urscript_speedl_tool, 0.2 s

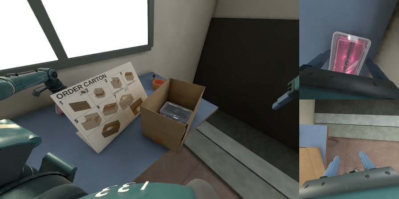R 443 235 240, 19 94 28, 82 0 -57, 60. L -524 444 515, -8 99 11, -58 -14 81, 110. Base. Head 23 39. Camera 493, 0 63 78, 100 0 0

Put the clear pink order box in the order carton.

speedl(in_tool([0.000, 0.000, 0.000, 0.00, 0.00, 0.00]), a=5) # right
rq_move(116) # right
speedl(in_tool([0.001, 0.003, 0.031, 0.36, -0.01, 0.00]), a=5) # left
rq_move(0) # left
set_base([0.000, 0.000, 0.00])
set_head([0.00, 0.00])
